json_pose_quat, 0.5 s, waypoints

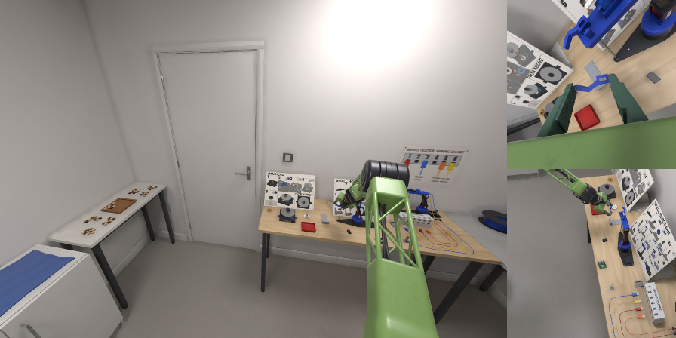R 1187 -194 194, 62 10 -78, -33 -87 -37, 56. Base. Camera 30 211 970, 89 16 -42, 18 -98 0
{"arm": {"position": [1.187, -0.194, 0.194], "rotation": [0.130, -0.916, 0.223, -0.306], "gripper": 0.056}, "base": [0.000, 0.000, 0.000]}

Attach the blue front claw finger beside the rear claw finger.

{"arm": {"position": [1.217, -0.209, 0.229], "rotation": [0.107, -0.965, 0.066, -0.228], "gripper": 0.047}}
